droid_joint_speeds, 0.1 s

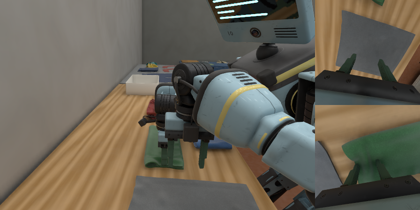R joints 111 -1 -87 80 -101 92 -99, 480 80 19, 0 -1 -100, -1 -100 1, 48. L joints 113 65 -66 121 96 -105 -34, 430 310 152, 1 -1 -100, -100 0 -1, 65. Torso joints 351. Base. Camera 493 764 441, 2 -95 -30, -100 -3 2

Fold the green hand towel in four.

[0.00, 0.00, 0.00, 0.00, 0.00, 0.00, 0.00, 0.56, 0.00, 0.00, 0.00, 0.00, 0.00, 0.00, 0.00, 0.41, 0.000, 0.000, 0.000, 0.00]
